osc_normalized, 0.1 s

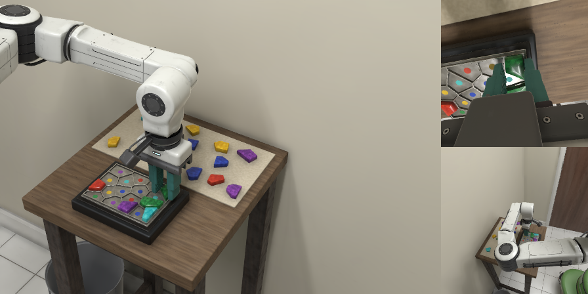R 578 -315 51, 0 0 -100, -40 -92 0, 28. Base. Camera -245 -476 836, 78 5 -63, 10 -99 4

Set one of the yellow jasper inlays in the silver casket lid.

[0.036, -0.017, 0.039, 0.001, 0.001, 0.014, 0.07, 0.000, 0.000, 0.000]
